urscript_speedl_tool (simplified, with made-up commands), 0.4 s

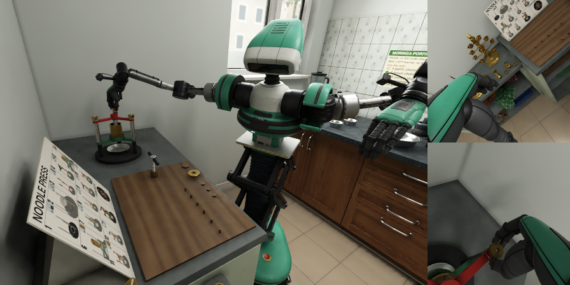R -513 303 1120, -1 100 0, -73 0 68, 22, tips 14 29 124, 24 66 125, 6 65 126, -10 43 57, -22 42 51. L 447 218 519, 0 100 -1, 90 1 43, 96, tips 15 12 123, 21 -106 124, 4 -106 125, -13 -107 122, -28 -104 102. Base. Camera 539, 2 39 92, 100 -5 0

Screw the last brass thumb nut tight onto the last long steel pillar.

right: speedl(in_tool([-0.009, 0.006, 0.006, 0.01, -0.03, 0.72]), a=5)
right: rq_move(237)
right: set_thumb([0.001, -0.003, 0.000])
right: set_index([0.000, -0.003, -0.002])
right: set_middle([0.000, 0.000, 0.000])
right: set_ring([0.000, 0.000, 0.000])
right: set_little([0.000, 0.000, 0.000])
left: speedl(in_tool([0.000, 0.000, 0.000, 0.00, 0.00, 0.00]), a=5)
left: rq_move(0)
left: set_thumb([0.000, 0.000, 0.000])
left: set_index([0.000, 0.000, 0.000])
left: set_middle([0.000, 0.000, 0.000])
left: set_ring([0.000, 0.000, 0.000])
left: set_little([0.000, 0.000, 0.000])
set_base([0.000, 0.000, 0.002])
